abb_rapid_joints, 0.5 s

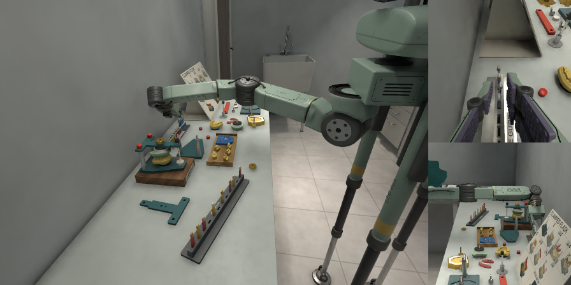R joints 32 99 -100 54 -128 101 102, 910 -261 101, 6 -79 -62, -100 -7 0, 20. Torso joints 592. Base. Camera 427 691 503, 26 -84 -48, -96 -27 -5
MoveAbsJ [32.2,98.8,-99.5,53.6,-127.7,101.2,102.1], vmax, fine, tool0;
g_MoveTo 20.0;
Set_torso [592.0];
Set_base [0.0,0.0,0.0];

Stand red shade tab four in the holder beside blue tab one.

MoveAbsJ [39.2,108.3,-93.2,71.5,-123.1,103.9,97.6], vmax, fine, tool0;
Set_base [0.0,-0.1,0.0];
